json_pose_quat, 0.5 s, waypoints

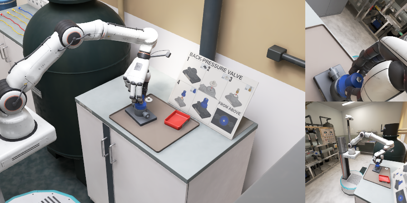R 605 -230 977, 1 -1 -100, -95 -31 -1, 27, tips 23 43 176, 33 91 178, 8 92 178, -14 60 80, -31 59 72. Camera -477 -1286 2055, 60 54 -59, 68 -73 2
{"arm": {"position": [0.605, -0.230, 0.977], "rotation": [0.001, -0.810, 0.587, -0.008], "gripper": 0.027, "thumb": [0.023, 0.043, 0.176], "index": [0.033, 0.091, 0.178], "middle": [0.008, 0.092, 0.178], "ring": [-0.014, 0.060, 0.080], "little": [-0.031, 0.059, 0.072]}}

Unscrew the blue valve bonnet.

{"arm": {"position": [0.604, -0.228, 0.979], "rotation": [-0.005, -0.992, 0.129, -0.008], "gripper": 0.012, "thumb": [0.025, 0.080, 0.162], "index": [0.031, 0.072, 0.172], "middle": [0.008, 0.072, 0.169], "ring": [-0.014, 0.062, 0.079], "little": [-0.030, 0.059, 0.072]}}
